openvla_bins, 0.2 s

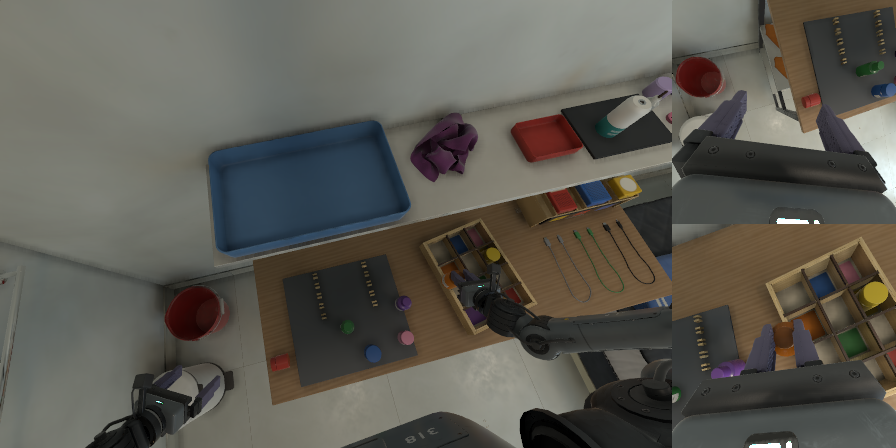R 381 158 851, -8 -29 95, 99 -12 5, 27. L -336 370 666, 20 -11 97, 97 15 -18, 94. Base. Head -17 69. Camera 1036, 0 -36 -93

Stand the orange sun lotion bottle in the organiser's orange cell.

152 109 144 128 136 150 57 128 128 128 128 128 128 255 128 128 128 128 128
